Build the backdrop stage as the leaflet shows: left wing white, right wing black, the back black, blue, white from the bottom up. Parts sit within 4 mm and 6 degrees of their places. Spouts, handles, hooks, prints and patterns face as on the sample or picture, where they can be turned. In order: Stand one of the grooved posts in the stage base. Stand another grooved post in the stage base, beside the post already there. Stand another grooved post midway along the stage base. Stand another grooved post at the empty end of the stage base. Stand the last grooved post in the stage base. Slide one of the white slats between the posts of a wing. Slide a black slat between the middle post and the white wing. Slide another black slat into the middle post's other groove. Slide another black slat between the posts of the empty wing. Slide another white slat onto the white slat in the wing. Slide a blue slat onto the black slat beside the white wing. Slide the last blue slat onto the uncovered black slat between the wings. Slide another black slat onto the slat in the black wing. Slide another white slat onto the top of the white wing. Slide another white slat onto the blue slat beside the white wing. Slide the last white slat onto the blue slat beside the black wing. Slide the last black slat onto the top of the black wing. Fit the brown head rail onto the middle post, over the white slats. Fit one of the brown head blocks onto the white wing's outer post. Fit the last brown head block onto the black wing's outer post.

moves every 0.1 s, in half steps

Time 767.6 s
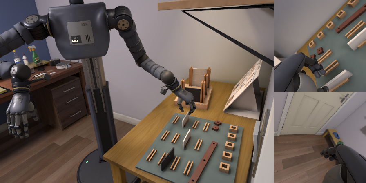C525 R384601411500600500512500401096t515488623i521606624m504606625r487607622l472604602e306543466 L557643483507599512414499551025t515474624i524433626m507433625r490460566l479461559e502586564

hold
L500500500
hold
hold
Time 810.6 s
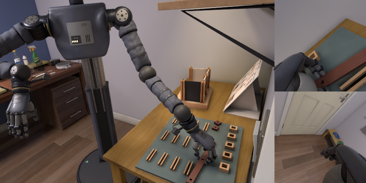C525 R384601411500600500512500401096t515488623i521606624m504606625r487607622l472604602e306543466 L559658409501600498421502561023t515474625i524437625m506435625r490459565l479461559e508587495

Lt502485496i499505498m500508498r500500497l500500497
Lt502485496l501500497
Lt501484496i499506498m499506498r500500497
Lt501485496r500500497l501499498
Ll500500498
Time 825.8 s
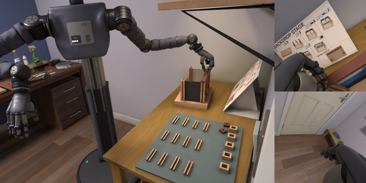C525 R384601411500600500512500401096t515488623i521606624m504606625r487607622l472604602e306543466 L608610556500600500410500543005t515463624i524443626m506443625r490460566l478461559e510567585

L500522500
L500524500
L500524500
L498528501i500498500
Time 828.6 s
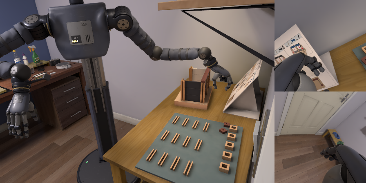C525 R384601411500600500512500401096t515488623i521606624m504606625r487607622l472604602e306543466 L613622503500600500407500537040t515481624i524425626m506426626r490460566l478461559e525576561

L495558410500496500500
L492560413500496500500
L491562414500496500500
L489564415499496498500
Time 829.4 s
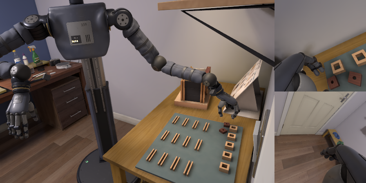C525 R384601411500600500512500401096t515488623i521606624m504606625r487607622l472604602e306543466 L610647471499600500405499533040t515481624i524425626m506426626r490460566l478461559e527584530

L499520489
L499506498
hold
hold
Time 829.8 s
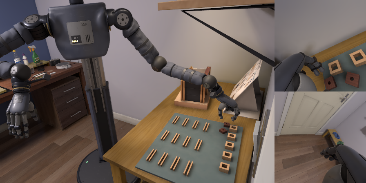C525 R384601411500600500512500401096t515488623i521606624m504606625r487607622l472604602e306543466 L610649470500600500405500533040t515481624i524425626m506426626r490460566l478461559e527584528

hold
hold
L500514500499500498500t500498500i500502500m500501500
L500528500497502495500t501493499i499504499m500504499r500500499l500500499
L499536498t500498500i500501500m500501500r500499500l501500500
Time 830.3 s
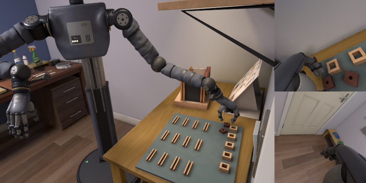C525 R384601411500600500512500401096t515488623i521606624m504606625r487607622l472604602e306543466 L610653470502600499406502533034t515477624i524428625m506428625r490460565l478461559e526585528

L500538500t500493499i499503499m500504499r500500499l500500499
L500532500t500500501i500501500m500501500r500500501l500500501
L500520500t500496500i500502500m500503500r499500500l501500500
L500508500t500502501i500500501m500500501r500500501l500500501
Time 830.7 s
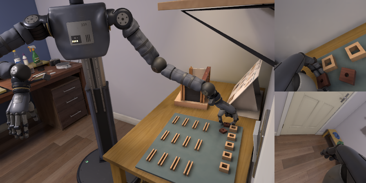C525 R384601411500600500512500401096t515488623i521606624m504606625r487607622l472604602e306543466 L610658469502600499406502533030t515475624i524430625m506430625r490460566l479461559e526585525

hold
Lt500503500
L500502500
Lt500497500i500505500m500505500
Li500506500m500506500
Li500506499m500506499
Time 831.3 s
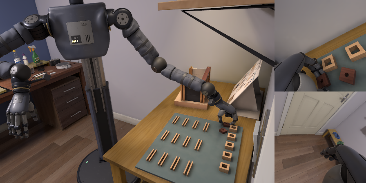C525 R384601411500600500512500401096t515488623i521606624m504606625r487607622l472604602e306543466 L610658469502600499406502533027t515475624i523433626m506433626r490460566l478461560e526585524

Lt500501500m500501499
Lt500494499i500504499m500504498r500500499l501500499
Lt501488497i500506499m500506498r500500497l501500497
Lt501482495i499507498m500508497
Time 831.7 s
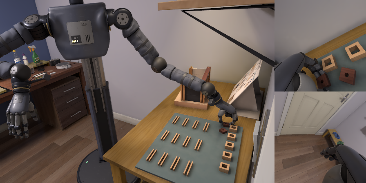C525 R384601411500600500512500401096t515488623i521606624m504606625r487607622l472604602e306543466 L610658469502600499406502533025t515475624i524435625m506435625r490460565l479461559e526585524

Li499507498r500500497l501500497
Lr500500497l501500498
Li499508498r500500497l501500498
Lr500500497l500500498
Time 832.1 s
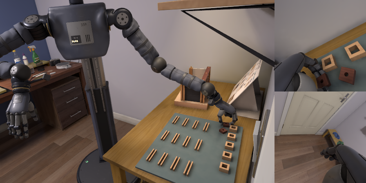C525 R384601411500600500512500401096t515488623i521606624m504606625r487607622l472604602e306543466 L610658469502600499406502533024t515474624i524435625m506435625r490460561l479461555e526585525

hold
Lr500499497l500500498
L501498502
L501482502
L501460502t502484496r499499498l500499499
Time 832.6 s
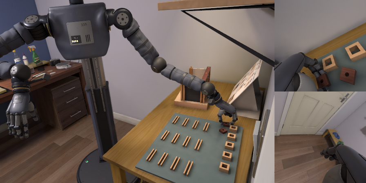C525 R384601411500600500512500401096t515488623i521606624m504606625r487607622l472604602e306543466 L610657470502600499406502533024t515474624i524435625m506435625r491459558l479461553e526585526

L498432510
L497410521
L494404538r500498499l500499499
L491408553500500500500
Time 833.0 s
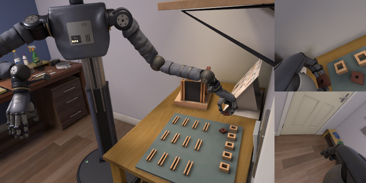C525 R384601411500600500512500401096t515488623i521606624m504606625r487607622l472604602e306543466 L609640474502600499406503533024t515474624i524435625m506435625r490458556l478459552e525584536

L488416565
L486422575
L484432585
L484438589
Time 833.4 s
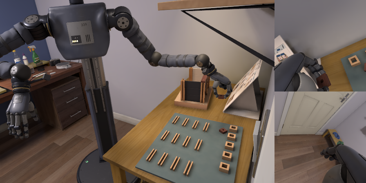C525 R384601411500600500512500401096t515488623i521606624m504606625r487607622l472604602e306543466 L607622490503600499406503533024t515474624i524435625m506435625r490457556l478459551e522582553

L484444594
L485450595
L486454597501502502500
L484456598
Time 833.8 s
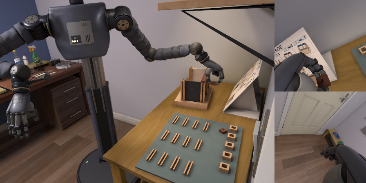C525 R384601411500600500512500401096t515488623i521606624m504606625r487607622l472604602e306543466 L603611511502600499406503534024t515474624i524435625m506435625r490457556l478459551e516577568

L483458601
L483462601
L484466602
L487470603
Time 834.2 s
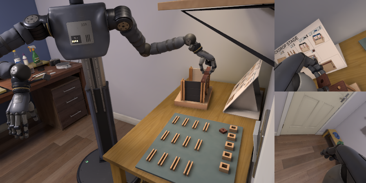C525 R384601411500600500512500401096t515488623i521606624m504606625r487607622l472604602e306543466 L600602533502600499406502534024t515474624i524435625m506435625r490457556l478459551e508572580

L487476605
L486480608
L486486608e462492522
L488492607500502500500e467498513
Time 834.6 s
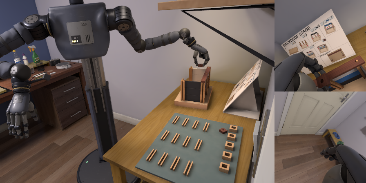C525 R384601411500600500512500401096t515488623i521606624m504606625r487607622l472604602e306543466 L597598556502600499406502534024t515474624i524435625m506435625r490457556l478459551e499567588

L488500607e472490515
L492504610e478494510
L492510610e489508496
L490516606e498518486
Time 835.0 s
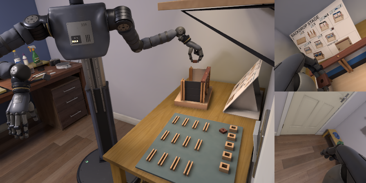C525 R384601411500600500512500401096t515488623i521606624m504606625r487607622l472604602e306543466 L595598580502600499406502535024t515474624i524435625m506435625r490457556l478459551e495567590

L491526595e502512490
L493538579
L495542551
L499538522
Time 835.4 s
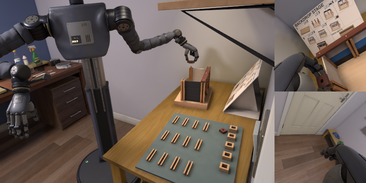C525 R384601411500600500512500401096t515488623i521606624m504606625r487607622l472604602e306543466 L593606597502600498406502535024t515474624i524435625m506435625r490457556l478459551e495569589

L500524504
hold
hold
hold
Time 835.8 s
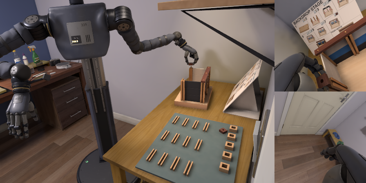C525 R384601411500600500512500401096t515488623i521606624m504606625r487607622l472604602e306543466 L593609597502600499406502535024t515474624i524435625m506435625r490457556l478459551e495569588

L504506498499512503500
L505512497497520504500
L506512499496514502500
L502512499
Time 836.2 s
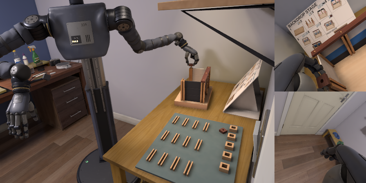C525 R384601411500600500512500401096t515488623i521606624m504606625r487607622l472604602e306543466 L594611597500600497410501544024t515474624i524435625m506435625r490457556l478459551e499568588

L500510500
L498508501t502483496m500507499l500499500
hold
L500504500
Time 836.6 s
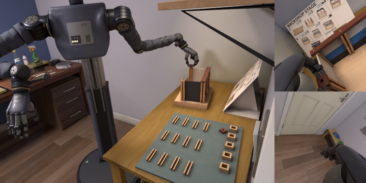C525 R384601411500600500512500401096t515488623i521606624m504606625r487607622l472604602e306543466 L594612597500600497410502544024t515473624i524435625m506434626r490457556l478458551e499568588

L500504500501500502500
hold
Lt501488497i499506498m500506498
Lt500496499i500502499m500502499
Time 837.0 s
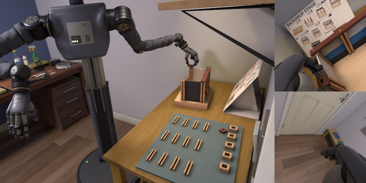C525 R384601411500600500512500401096t515488623i521606624m504606625r487607622l472604602e306543466 L594612597500600497410501544024t515473624i524434625m507434626r490457556l478458551e499568588

Lt500501500i500499500m500499500
Lt500502500i500498500m500498500
Lt500503500i500497500m500497500
Lt500504500i500496500m500496500
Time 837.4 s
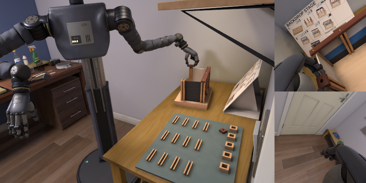C525 R384601411500600500512500401096t515488623i521606624m504606625r487607622l472604602e306543466 L594613597500600497410501544029t515476624i524432625m507432626r490457556l478458551e499568588

Li500496500m500495499r500502503l501502502
Lt500501500m500497499r500503504l500501503
Lr500501505l500501504
L500498500r500501503l500501503
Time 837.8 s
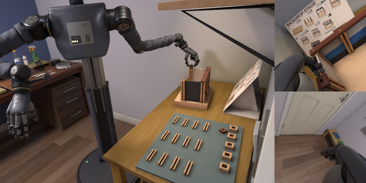C525 R384601411500600500512500401096t515488623i521606624m504606625r487607622l472604602e306543466 L594613597500600497410501544035t515479624i524428625m507428625r490459560l478459554e499568588

L500494500m500501500l501502504
L500490500r500500502
L500486500r500500502l501501503
L497480499504500498500r500500502
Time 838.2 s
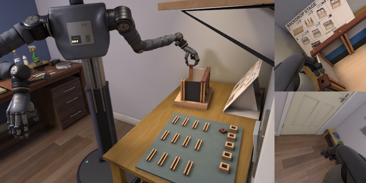C525 R384601411500600500512500401096t515488623i521606624m504606625r487607622l472604602e306543466 L594611597500600497410501544035t515478624i524428625m507429625r490460563l479461558e499568588

L496478500506500499500r500500502
L496486500r500500502
Lr500500502
hold
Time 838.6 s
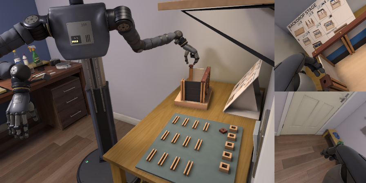C525 R384601411500600500512500401096t515488623i521606624m504606625r487607622l472604602e306543466 L593608597500600500410500544035t515478624i524428625m507429625r490460566l479462559e497567589

hold
Lt500492500i500509500m500509500
L500498500t500488500i500512500m500512500
Lt500488500i500512500m500511500
Lt500496500i500506500
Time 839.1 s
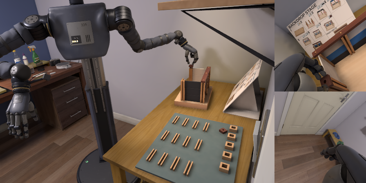C525 R384601411500600500512500401096t515488623i521606624m504606625r487607622l472604602e306543466 L593608597500600500410500544014t515468624i524439626m507439626r490460566l479462559e497567589

Lt500497500
Lt500496499i499503499m499503499l500499500
Lt500498500i500501500m499500500
hold
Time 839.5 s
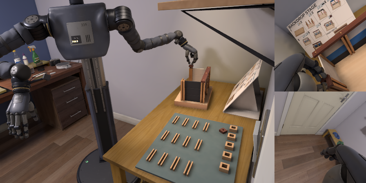C525 R384601411500600500512500401096t515488623i521606624m504606625r487607622l472604602e306543466 L593608597500600500410500544007t515465624i524442626m506442625r490460566l479461559e497567589

Li500499500m500499500
hold
L502506499
L503514501500498500500
L503522501
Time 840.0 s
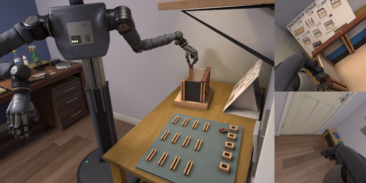C525 R384601411500600500512500401096t515488623i521606624m504606625r487607622l472604602e306543466 L593609597500600500410500543008t515465625i524442625m506442625r490460566l479461559e498567589

L501526502
L498528501
L500530500
L498530501
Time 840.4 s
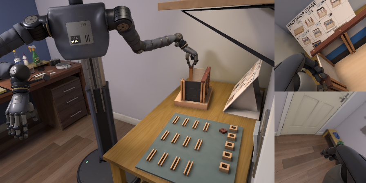C525 R383601411500600500512500401096t515488623i521606624m504606625r487607622l472604602e306543466 L594612597502600500410502543008t515467625i523443624m506443624r490460566l479461559e498569588

Li501498501m501498501
L497524504t500497499
L497512504i501497502
L499498503t500497499m500498502
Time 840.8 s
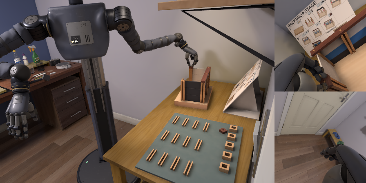C525 R384601411500600500512500401096t515488623i521606624m504606625r487607622l472604602e306543466 L594612597501600500410501543008t515465624i524443625m507442625r490460566l479461559e498569588

L499482503i500497502m500498502
L498468501m500499500
L497462499t500501500i500500499m500501499
L497472499i500502499
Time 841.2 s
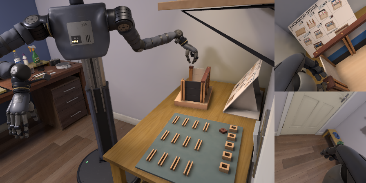C525 R384601411500600500512500401096t515488623i521606624m504606625r487607622l472604602e306543466 L593605597500600500410500543008t515464624i524441626m507441625r490460566l479461559e497566590

hold
hold
hold
hold
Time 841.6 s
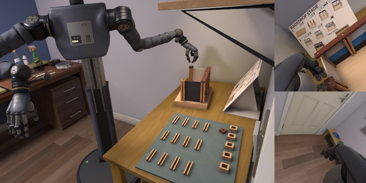C525 R384601411500600500512500401096t515488623i521606624m504606625r487607622l472604602e306543466 L594605597500600500410500543008t515465624i524442626m507441625r490460566l479461559e497566590

L501482493t500505501i500495500m500495500
L502466481t500513501i500487500m500487500
L506464462500498500500t500517500i500484500m500483500e503502496
L510474440500492500500i500487500
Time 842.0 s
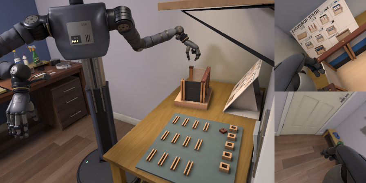C525 R384601411500600500512500401096t515488623i521606624m504606625r487607622l472604602e306543466 L594599591500600500409500542036t515478625i524428626m507427625r490460566l479461559e498565591

L513488419500484500500
L513498406500478500500
L515504396500478500500
L516506393500478500500
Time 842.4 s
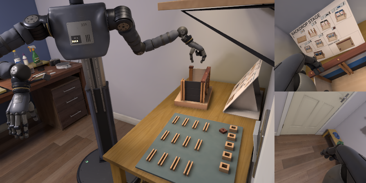C525 R384601411500600500512500401096t515488623i521606624m504606625r487607622l472604602e306543466 L597598570500600500404500528044t515483624i524424626m507424625r490460566l479461559e498571586

L515510391498480501500e524536456
L514512389498480501500
L514514389500480500500
L511518391500480500500
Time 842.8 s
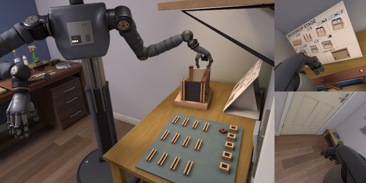C525 R384601411500600500512500401096t515488623i521606624m504606625r487607622l472604602e306543466 L600601546500600500401500513044t515483624i524424626m507424625r490460566l479461559e504578576

L509520392500480500500
L507522393500480500500
L505526392500480500500
L505530392500480500500
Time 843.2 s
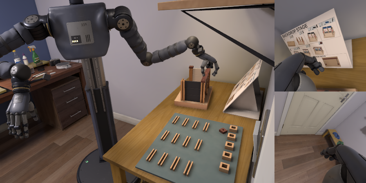C525 R384601411500600500512500401096t515488623i521606624m504606625r487607622l472604602e306543466 L602606523500600500400500497044t515483624i524424626m507424625r490460566l479461559e511584562

L504532395500478500500
L500536396500478500500
L496540398499480498500
L495544399500480500500
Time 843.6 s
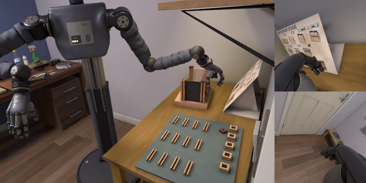C525 R384601411500600500512500401096t515488623i521606624m504606625r487607622l472604602e306543466 L602615500500600500402500481044t515483624i524424626m507424625r490460566l479461559e515589544

L493546400500480500500
L491548400500480500500
L489550401500478500500
L490552403500478500500e506496413
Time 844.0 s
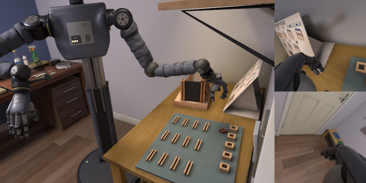C525 R384601411500600500512500401096t515488623i521606624m504606625r487607622l472604602e306543466 L600625478500600500406500465044t515483624i524424626m507424625r490460566l479461559e516591525

L492554411500478500500e506490418
L494558421499478498500e505486420
L495570432497486499500
L494576445
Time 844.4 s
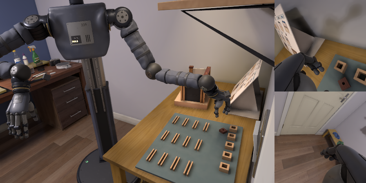C525 R384601411500600500512500401096t515488623i521606624m504606625r487607622l472604602e306543466 L598640462500600500411500454044t515483624i524424626m507424625r490460566l479461559e517588508

L495566467500500500500
L499548487
L501524497
hold
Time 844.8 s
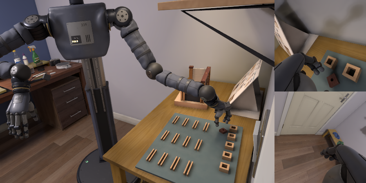C525 R384601411500600500512500401096t515488623i521606624m504606625r487607622l472604602e306543466 L598648459500600500411500454044t515483624i524424626m507424625r490460566l479461559e517586502

hold
hold
L498518501
L498536501
L500540500
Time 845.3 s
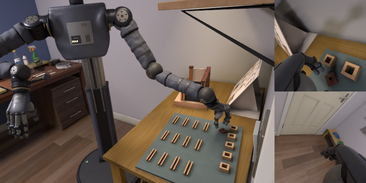C525 R384601411500600500512500401096t515488623i521606624m504606625r487607622l472604602e306543466 L598652459500600500411500454044t515483624i524424626m507424625r490460566l479461559e518585502

L502536499500502500500
L499526498
L496516497500502500500
L492506493
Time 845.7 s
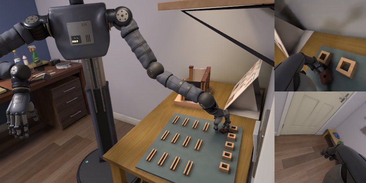C525 R384601411500600500512500401096t515488623i521606624m504606625r487607622l472604602e306543466 L598658458500600500411500455044t515483624i524424626m507424625r490460566l479461559e519584500

L487502491500502500500
L482500491
L481500491500502500500
L482498491500504500500
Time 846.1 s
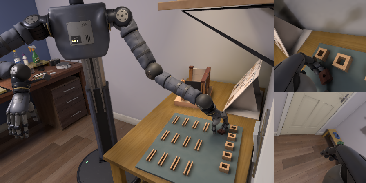C525 R384601411500600500512500401096t515488623i521606624m504606625r487607622l472604602e306543466 L594658456500600500410500456044t515483624i524424626m507424625r490460566l479461559e516585500

L489500490
L500502491
L512500492498502501500
L512498497
